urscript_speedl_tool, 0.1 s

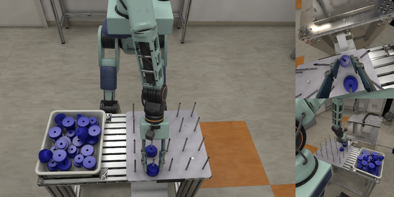R 54 825 379, 2 87 -50, -100 -1 -6, 43. Base. Camera 871, 3 76 64, 100 -4 0

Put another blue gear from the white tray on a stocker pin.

speedl(in_tool([0.069, 0.001, -0.120, 0.00, 0.00, 0.00]), a=5)
rq_move(175)
set_base([0.000, 0.000, 0.00])
